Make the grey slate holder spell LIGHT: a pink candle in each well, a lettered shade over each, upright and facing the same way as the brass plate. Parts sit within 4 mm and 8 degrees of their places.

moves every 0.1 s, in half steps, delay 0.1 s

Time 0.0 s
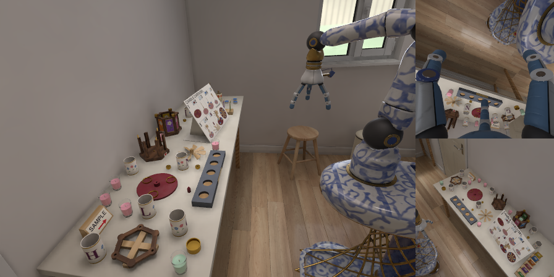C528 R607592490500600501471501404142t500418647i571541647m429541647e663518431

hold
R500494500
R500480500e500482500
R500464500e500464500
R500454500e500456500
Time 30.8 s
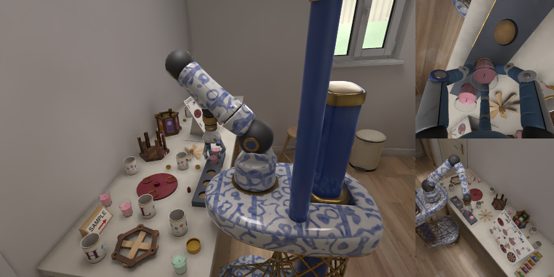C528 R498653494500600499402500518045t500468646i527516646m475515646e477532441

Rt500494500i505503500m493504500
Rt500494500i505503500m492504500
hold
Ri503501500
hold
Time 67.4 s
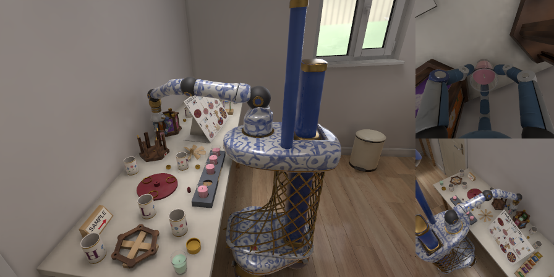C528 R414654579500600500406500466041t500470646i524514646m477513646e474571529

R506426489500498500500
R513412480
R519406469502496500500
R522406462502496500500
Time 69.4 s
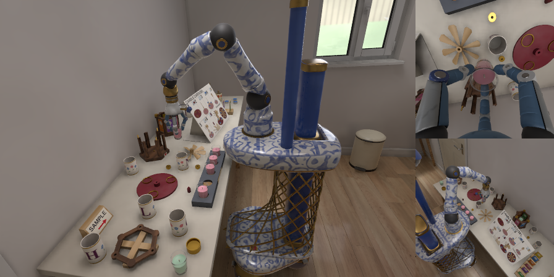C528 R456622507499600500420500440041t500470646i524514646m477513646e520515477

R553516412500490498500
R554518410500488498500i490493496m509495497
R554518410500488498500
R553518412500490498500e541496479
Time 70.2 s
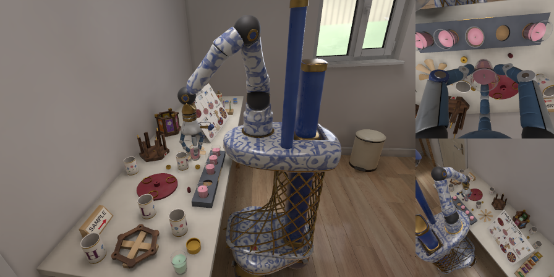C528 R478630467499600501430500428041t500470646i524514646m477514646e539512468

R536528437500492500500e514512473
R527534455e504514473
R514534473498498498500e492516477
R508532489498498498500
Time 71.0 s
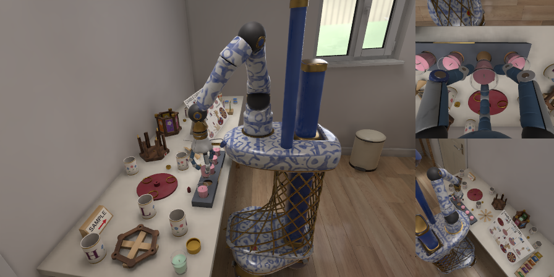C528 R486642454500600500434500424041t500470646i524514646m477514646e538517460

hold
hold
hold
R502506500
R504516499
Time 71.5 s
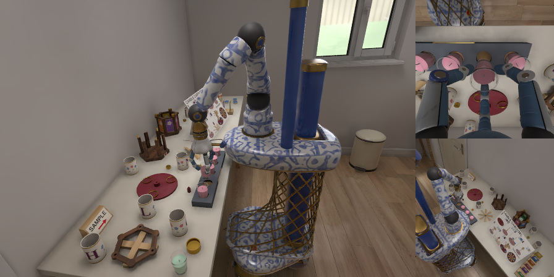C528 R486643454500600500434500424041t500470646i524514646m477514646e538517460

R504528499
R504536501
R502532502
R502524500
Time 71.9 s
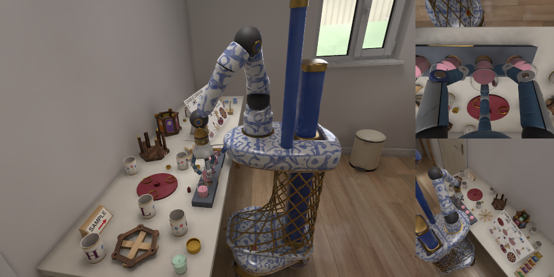C528 R487650454500600501434501425041t500470646i524514646m477514646e534521457

R502516498
R500512500
R500510500
R500506500
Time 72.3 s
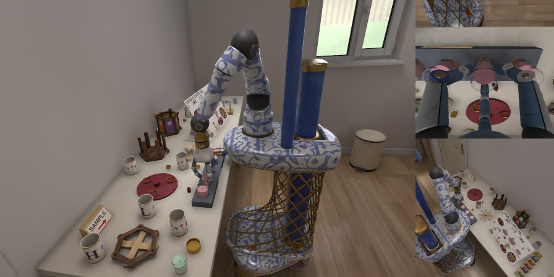C528 R487653454500600501435501424041t500470646i524514646m477514646e532522455

hold
hold
R500500502t500507498i493495497m507495498
Rt500502499i497498499m502498499
Rt500499500i501500500m499500500
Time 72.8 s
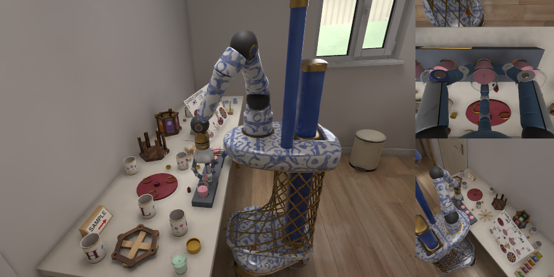C528 R487654454500600501435500424042t500469646i525514646m476514646e532523455

Rt500499500i501501500m499501500
Rt500498500i502501500m499501500
Rt500498500i502501500m498501500
Rt500494500i506503500m494504500
Ri506504500m493504500
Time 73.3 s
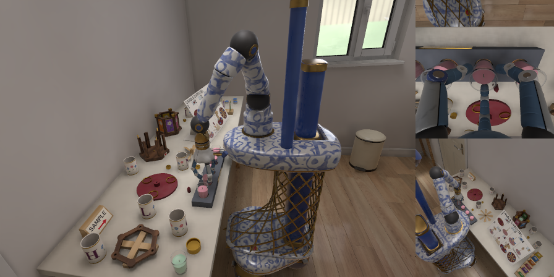C528 R487654454500600501435500424049t500465646i528516646m473515646e532523456

Rt500497500i505503500
hold
hold
hold
R500490500t500494500i505503500m495503500
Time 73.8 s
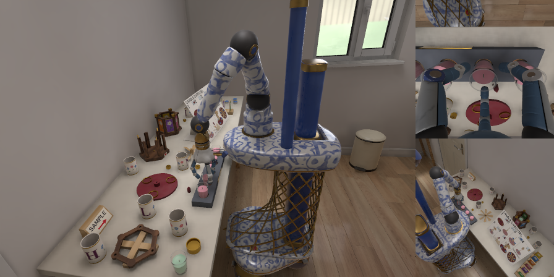C528 R487654454500600501435500424059t500462646i532519646m468519646e532523456

R500480500t500493500i506504500m493504500
R500466502i506503500
R500456502e531480515
R498450502e533478517
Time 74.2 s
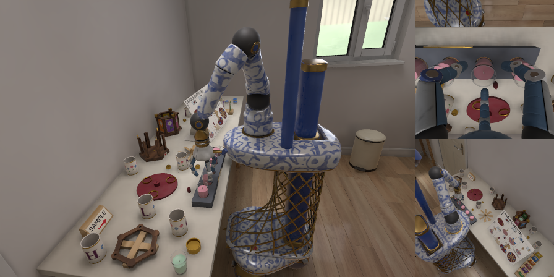C528 R487648454500600500434500424072t500456646i538522646m462522646e536519458

R500452500
R500460500
R498468500
R498478500
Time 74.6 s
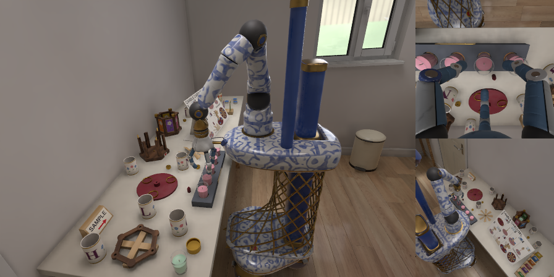C528 R487638454500600500434500424073t500455646i539522646m461522646e541515463

R500486500
R500492500
hold
hold
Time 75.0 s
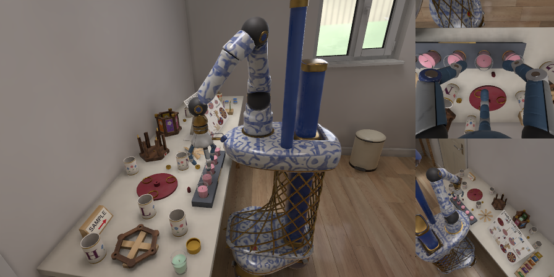C528 R487635454500600500434500425073t500455646i539522646m461522646e542514464

hold
B501494500
B502483500
B504470500
B505459499
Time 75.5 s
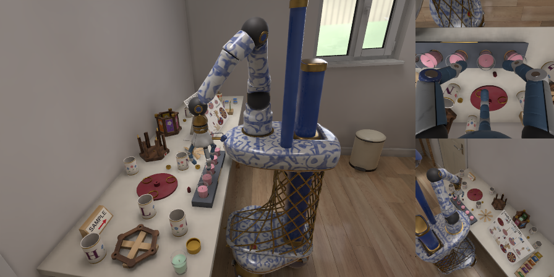C528 R487636458500600500434500425073t500455646i539522646m461522646e542514471

B506451499
B507445500
B507441500
B507441499
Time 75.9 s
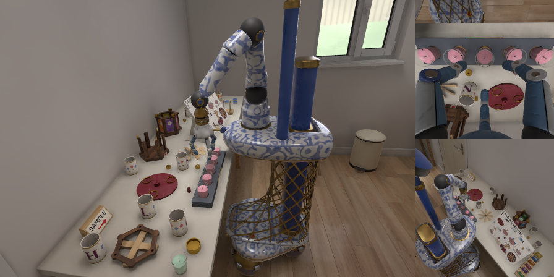C528 R488636481500600500434500425073t500455646i539522646m461522646e544514495

B507443499
B507448500
B506454500
B504464499
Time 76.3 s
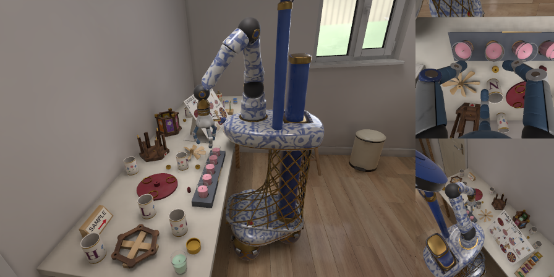C528 R490636506500600500434500425073t500455646i539522646m461522646e545514518

B503476499
B502488500
hold
hold
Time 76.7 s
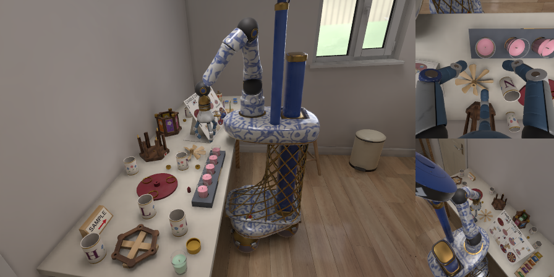C528 R490636515500600500434500425073t500455646i539522646m461522646e545514525

hold
hold
R495492509
R491484518
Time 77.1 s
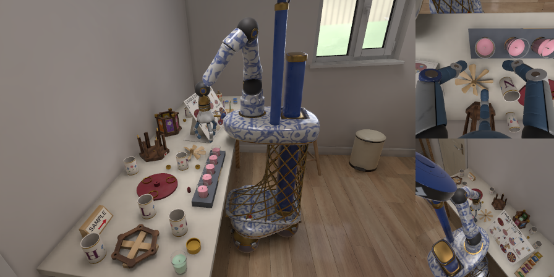C528 R490635515500600500434500425073t500455646i539522646m461522646e545513526

R485474531
R479466544
R471454558
R467444568
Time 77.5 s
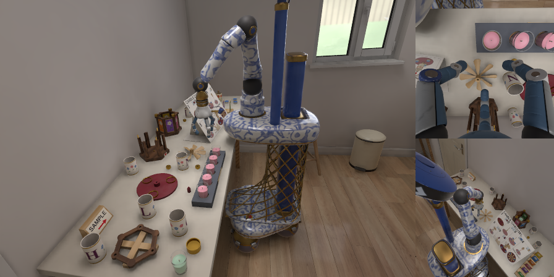C528 R486629523500600500434500425073t500455646i539522646m461522646e545510534

R464438575e503480552
R462434579e505482552
R465436581e505484552
R467436581e502486548
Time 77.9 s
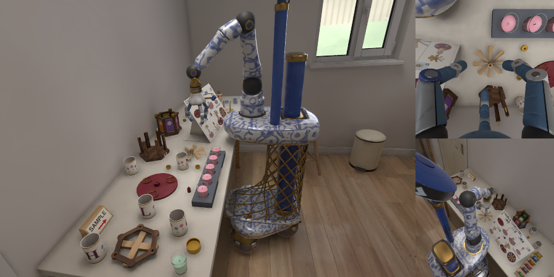C528 R479615540500600499434500425073t500455646i539522646m461522646e545505546

R467436581e501488544
R467436581502498502500e500492536
R467438584e496496525
R468444588500500500500e487500508
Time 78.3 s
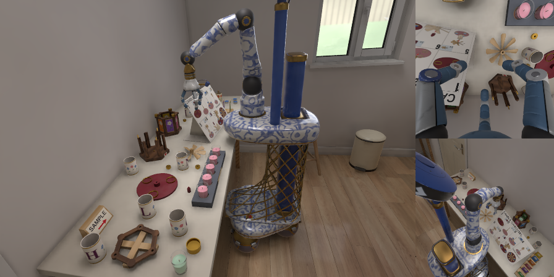C528 R472601558500600500435500424073t500455646i539522646m461522646e545504555

R466462591e472508488
R467480595e454514479
R468492599e442516483
R468498603e434520493
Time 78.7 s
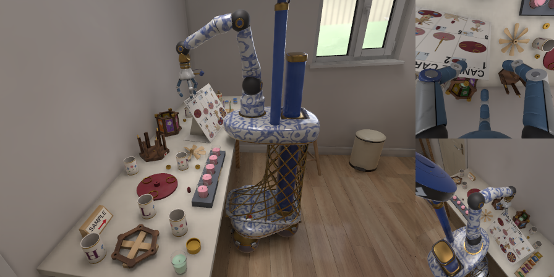C528 R465594579500600499434500424073t500455646i539522646m461522646e535506552

R471502604500500502500e432522503
R472508602e429526514
R475520604e427530522
R478532601e428534532
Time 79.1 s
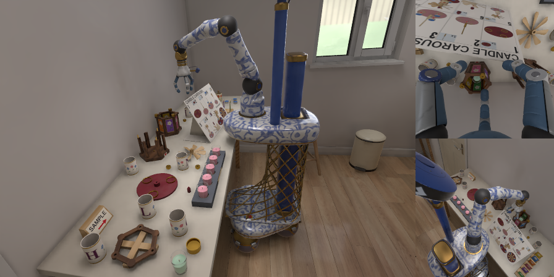C528 R459595601501600499435500424073t500455646i539522646m461522646e519512555

R480542597500500502500e434536539
R481548594e435538545
R483552594e439540551
R485552594e446544556
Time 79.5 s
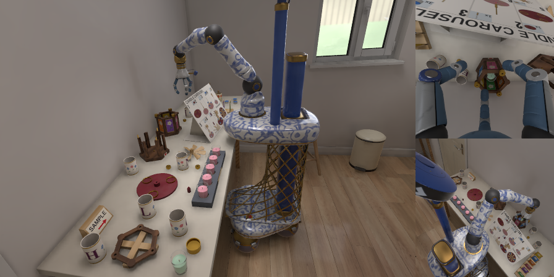C528 R455604623501600499435500424073t500455646i539522646m461522646e504521566

R487552593e453548560
R487550593e458550566
R487550593501500504500e465552569
R489550593
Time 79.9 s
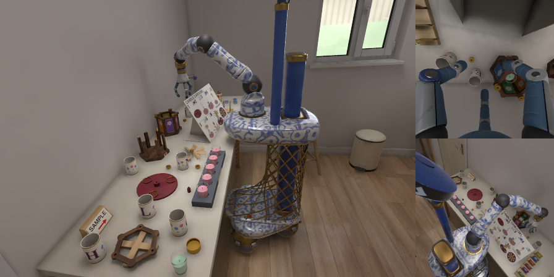C528 R452616644501600499435500424073t500455646i539522646m461522646e494533581

R491552595
R493550594
R493548592
R494548586
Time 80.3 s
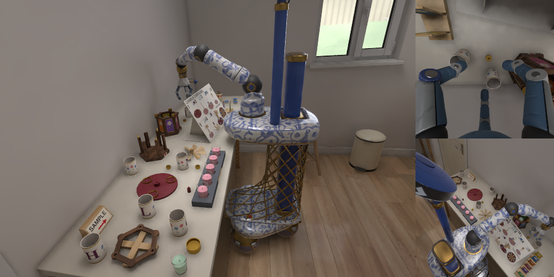C528 R451627665501600499435500424073t500455646i539522646m461522646e490547599

R498550571
R497546553
R497540531
R499534516
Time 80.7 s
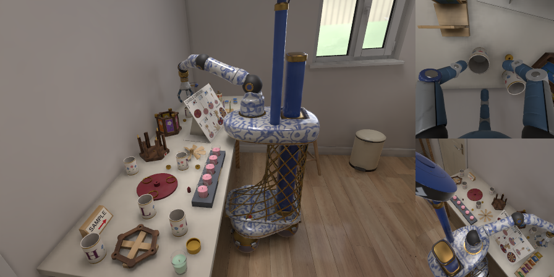C528 R451638679501600499435500424073t500455646i539522646m461522646e491560612

R497524507e496516501
R499516504e495512497
R498508502
hold
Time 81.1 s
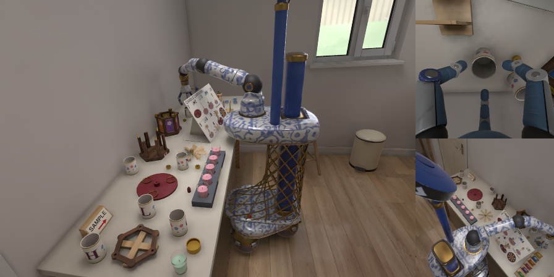C528 R450643680500600499435500424073t500455646i539522646m461522646e490563612

hold
hold
R500498500500508500500
R502496500500516500500
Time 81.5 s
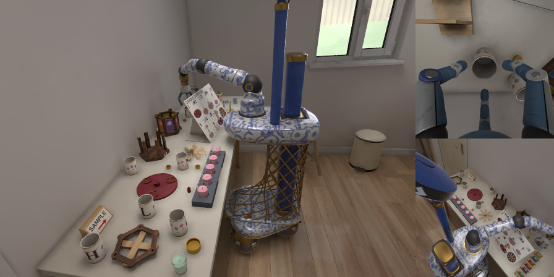C528 R450643681500600500434500425073t500455646i539522646m461522646e490563612

R502492500500526500500
R500492500500536500500
R498492498500548500500
R500494498500558498500
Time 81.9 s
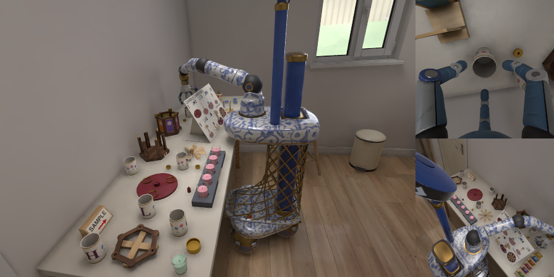C528 R450641680500600500416500446073t500455646i539522646m461522646e490562611

R500494500500564498500
R500496500500566498500
R500496500500568498500e493508493
R500496500500568500500
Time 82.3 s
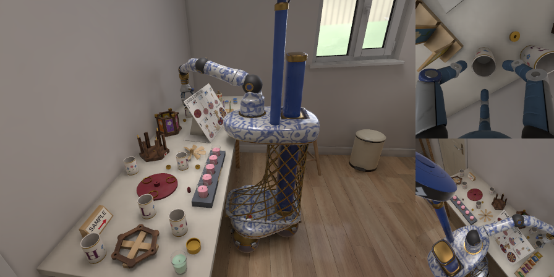C528 R450640680500600500400500493073t500455646i539522646m461522646e489563610

R500496500500568500500
R500494500498568498500
R500494500498568498500
R500496500500568498500e495508495
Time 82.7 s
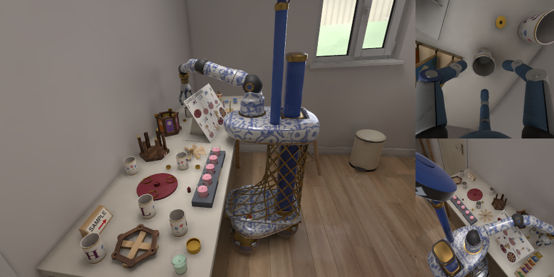C528 R450639680500600500410500544073t500455646i539522646m461522646e489563610

R502496500500566498500
R502496500500562498500
R500500500500554500500
R500506500500542500500
